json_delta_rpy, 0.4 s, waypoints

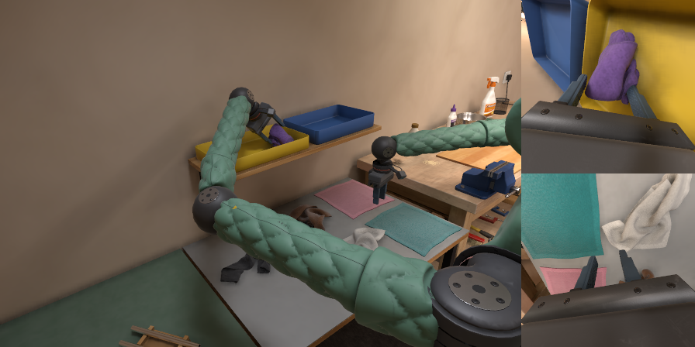R 650 -321 170, 0 0 -100, -17 99 0, 40. L 966 -71 424, 0 -67 -74, 0 74 -67, 73. Camera -49 678 856, 75 -50 -43, -57 -82 -6

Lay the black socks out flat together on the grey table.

{"right": {"position": {"x": 0.0, "y": 0.1, "z": 0.1}, "rotation": {"roll": -0.1, "pitch": 0.0, "yaw": 0.0}}, "left": {"position": {"x": 0.8, "y": 13.7, "z": 7.7}, "rotation": {"roll": 0.1, "pitch": 0.0, "yaw": 0.0}, "grip": 0.80}}
